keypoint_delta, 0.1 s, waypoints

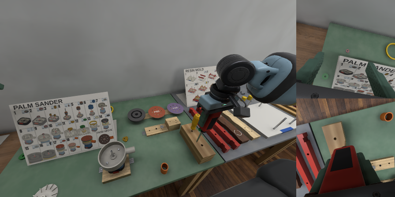R 229 314 273, 0 100 0, -96 0 -27, 42. L -603 196 331, -16 83 54, 96 0 28, 78. Base. Head -16 36. Camera 566, 0 59 80, 100 0 0

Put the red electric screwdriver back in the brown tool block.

R535523503488501496515501504 L499500500502501499502501501 B500499499 E503501
